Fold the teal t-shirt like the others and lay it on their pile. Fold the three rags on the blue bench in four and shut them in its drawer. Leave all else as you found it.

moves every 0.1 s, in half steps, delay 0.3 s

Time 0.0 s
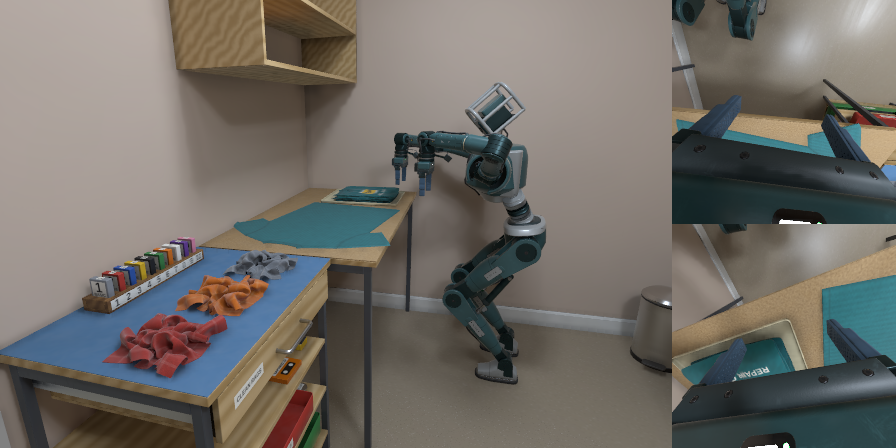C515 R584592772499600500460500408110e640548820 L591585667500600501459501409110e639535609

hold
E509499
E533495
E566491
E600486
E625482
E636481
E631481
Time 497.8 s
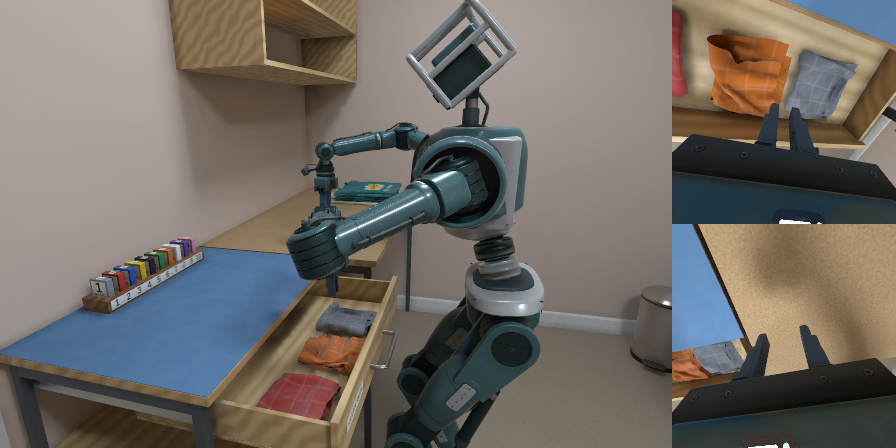C515 R490589619499600500529501596043e564525628 L496617501505598517528482594015e491556415

L491476467
L492482473
L494488481500500500500
L497494490
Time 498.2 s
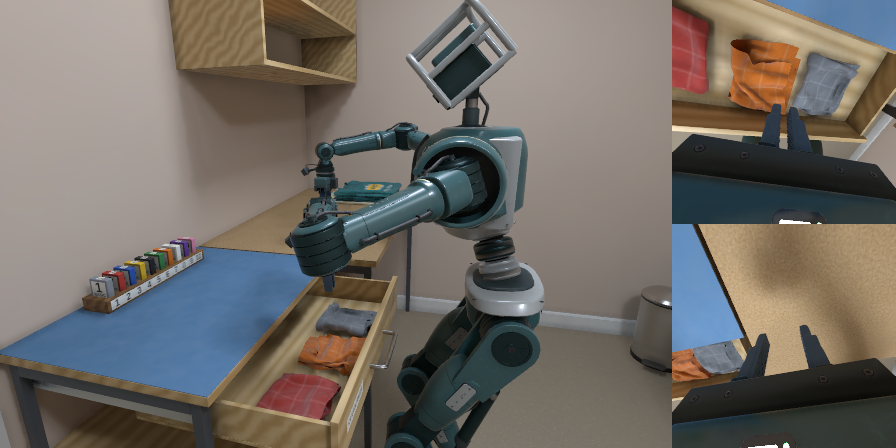C515 R490589619499600500529501596043e564525628 L494610493505598517528482594010e493552408

L499498496
hold
hold
L496500487502502506500
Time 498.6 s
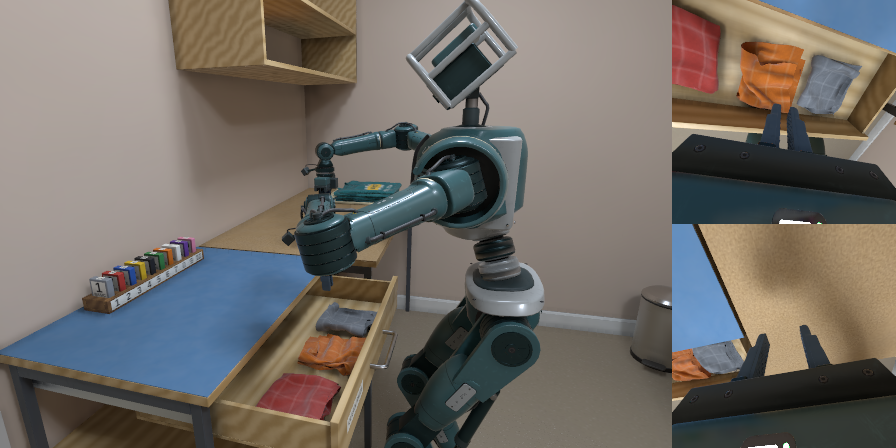C515 R490589619499600500529501596043e564525628 L493607489505598517528482594010e495550404

L492500471503504512503
L490502453507506517500
L489504441508506521495
L488504431509506524500
L491504428510508526500
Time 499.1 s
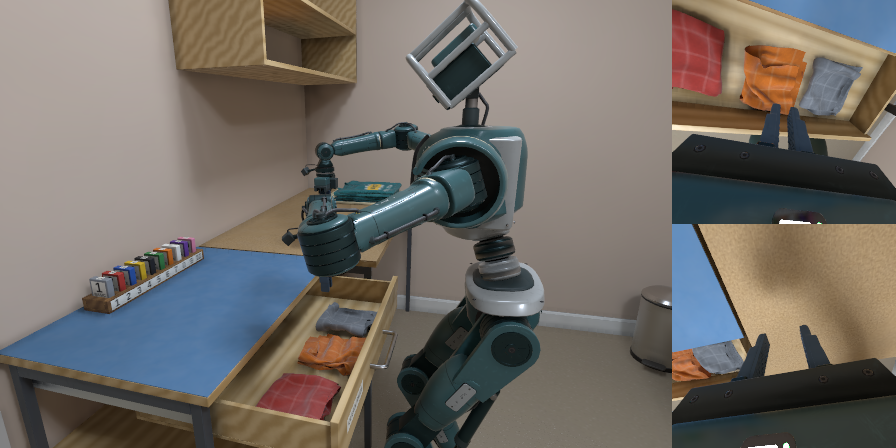C515 R490590619499600500529501596043e564525628 L492607487503598518529482594012e498549401

L495506426510508528500
L496506430511508530500
L497504434511508530500
L501504437510510528500
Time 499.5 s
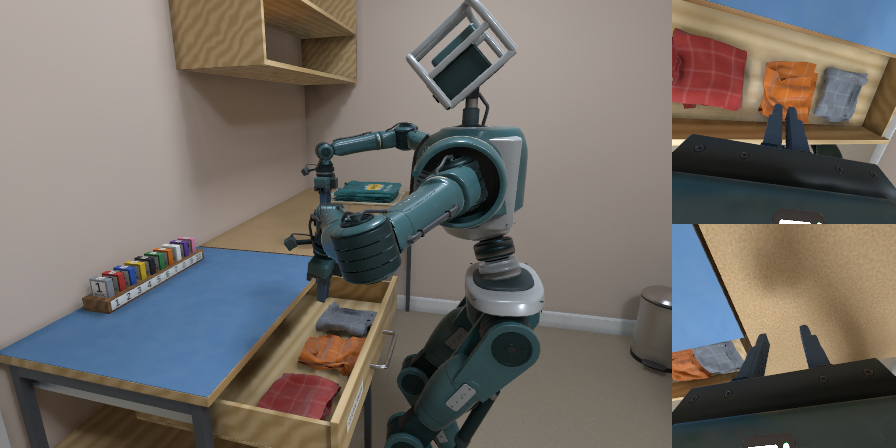C515 R490589619499600500529501596043e564525628 L489608472486596525538482591007e512545385

L505506440511510530503
L509506443513508532493
L512506442513508532500e592454488
L517508443511508532500e593468492
